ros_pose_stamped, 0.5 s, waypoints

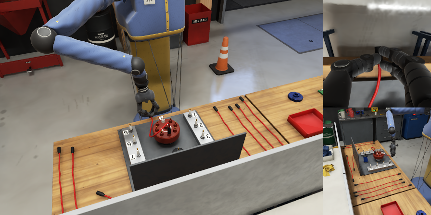R 575 -212 13, 7 8 -99, 3 100 8, 0, tips 0 -3 172, 15 13 179, -15 17 173. Base. Camera 1603 -412 1003, -72 20 -67, 30 95 -4
pose: {position: {x: 0.5754, y: -0.2122, z: 0.0134}, orientation: {x: 0.017, y: 0.999, z: 0.039, w: 0.033}}
gripper: {position: 0.0000}
thumb: {thumb_x: 0.0000, thumb_y: -0.0034, thumb_z: 0.1719}
index: {index_x: 0.0152, index_y: 0.0126, index_z: 0.1794}
middle: {middle_x: -0.0152, middle_y: 0.0167, middle_z: 0.1725}
base: {forward: 0.0000, left: 0.0000, turn_left: 0.000}

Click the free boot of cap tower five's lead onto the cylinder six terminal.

pose: {position: {x: 0.5776, y: -0.2370, z: 0.0382}, orientation: {x: -0.043, y: 0.998, z: 0.035, w: 0.034}}
thumb: {thumb_x: 0.0000, thumb_y: 0.0177, thumb_z: 0.1591}
index: {index_x: 0.0152, index_y: -0.0174, index_z: 0.1646}
middle: {middle_x: -0.0152, middle_y: 0.0009, middle_z: 0.1683}
base: {forward: 0.0000, left: -0.0001, turn_left: -0.001}
